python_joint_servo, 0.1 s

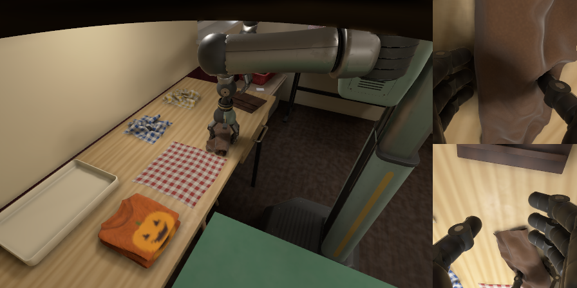R joints 106 31 -122 108 -62 -2 -13, 529 -165 922, 14 -1 -99, -99 3 -15, 48, tips 0 -34 145, 23 32 146, 0 32 147, -23 32 146. L joints 86 18 -116 94 -63 -8 5, 491 78 800, 3 1 -100, 94 33 3, 68, tips 0 44 145, 23 -42 147, 0 -42 147, -23 -42 147. Torso joints 765. Base. Camera 173 842 1446, 32 -70 -64, -91 -42 1
right.servo_j([1.853, 0.546, -2.121, 1.892, -1.090, -0.040, -0.235])
right.gripper.move(0.048)
right.move_thumb(0.000, -0.034, 0.145)
right.move_index(0.023, 0.032, 0.146)
right.move_middle(0.000, 0.032, 0.147)
right.move_ring(-0.023, 0.032, 0.146)
left.servo_j([1.503, 0.314, -2.028, 1.644, -1.095, -0.131, 0.083])
left.gripper.move(0.068)
left.move_thumb(0.000, 0.044, 0.145)
left.move_index(0.023, -0.042, 0.147)
left.move_middle(0.000, -0.042, 0.147)
left.move_ring(-0.023, -0.042, 0.147)
torso.move(0.765)
base.move(0.000, 0.000, 0.000)

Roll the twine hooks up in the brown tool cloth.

right.gripper.move(0.049)
right.move_ring(-0.023, 0.032, 0.147)
left.servo_j([1.502, 0.315, -2.028, 1.646, -1.096, -0.132, 0.084])
left.gripper.move(0.062)
left.move_thumb(0.000, 0.041, 0.145)
left.move_index(0.023, -0.039, 0.147)
left.move_middle(0.000, -0.040, 0.147)
left.move_ring(-0.023, -0.039, 0.147)
